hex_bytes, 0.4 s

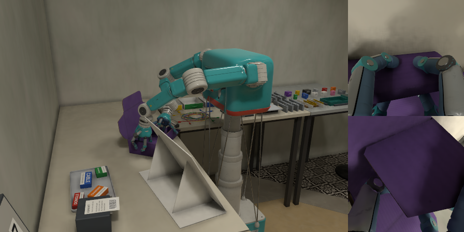R -93 678 1605, -32 55 -77, -21 -84 -51, 12, tips 0 -13 123, 104 0 101, 0 12 124, -93 0 110. L -176 678 1422, -20 98 9, -90 -15 -40, 27, tips 0 22 122, 22 0 122, 0 -18 120, -16 0 120. Base. Camera 1538, 0 34 94, 100 1 0

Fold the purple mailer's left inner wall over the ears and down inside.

8048007F97FF7F980AFFF80084E8018008008008007BA7F58008008008068027FB7FF80C7FCB9B80083A81685F80D82A8007CF80E7AC80D822800800800
